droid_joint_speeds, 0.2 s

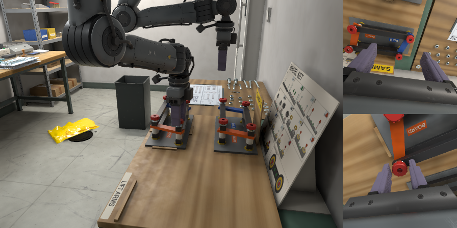R joints 0 10 -69 90 -17 -80 97, 159 54 899, 0 -1 -100, 20 98 0, 39. L joints -24 0 2 125 2 -102 -5, 292 262 1049, 0 0 -100, 0 100 0, 94. Torso joints 696. Base. Camera 295 -776 1267, -18 91 -38, 98 19 -1

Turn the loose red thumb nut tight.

[0.22, 0.01, -0.10, -0.06, -0.84, 0.09, -1.03, 0.58, 0.00, 0.00, 0.00, 0.00, 0.00, 0.00, 0.00, 0.00, 0.000, 0.000, 0.000, 0.00]
